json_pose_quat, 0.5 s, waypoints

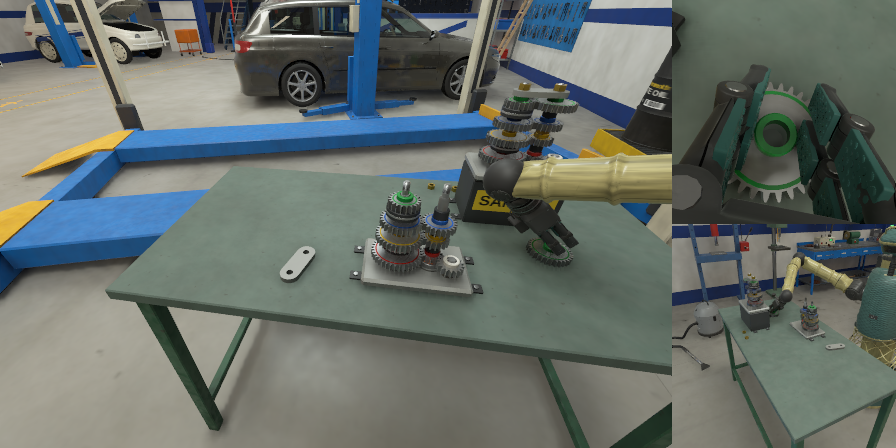R 579 -638 47, -14 -73 -67, -98 18 1, 32. Base. Head -11 35. Camera 137 -19 483, 80 -16 -58, -20 -98 0
{"arm": {"position": [0.579, -0.638, 0.047], "rotation": [0.315, 0.586, -0.701, 0.259], "gripper": 0.032}, "base": [0.000, 0.000, 0.000], "head": [-0.198, 0.615]}

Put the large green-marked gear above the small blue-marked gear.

{"arm": {"position": [0.584, -0.509, 0.197], "rotation": [0.246, 0.729, -0.551, 0.323], "gripper": 0.022}}
